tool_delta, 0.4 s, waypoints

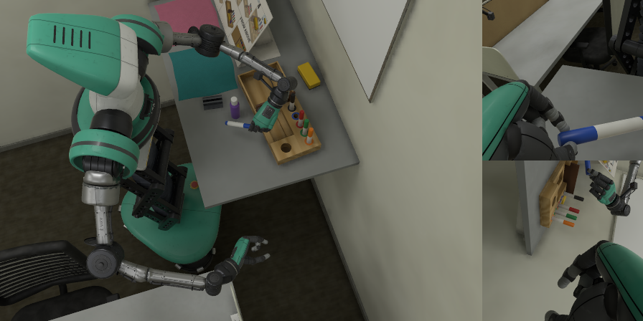R 14 1586 380, 90 42 12, -13 -1 99, 17, tips 15 24 124, 15 69 126, 6 44 74, -10 40 66, -21 39 59. L -21 1620 850, -33 94 8, 44 8 89, 4, tips 16 -34 123, 16 -60 124, 7 -45 63, -9 -41 57, -21 -38 54. Base. Camera 1761, -4 92 40, 100 4 0

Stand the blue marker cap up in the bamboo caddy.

R500500500500500500499t500500500i500500500m500499500r500500500l500499499 L470561399502446524496t502481493i503518493m500500500r500500499l501500500
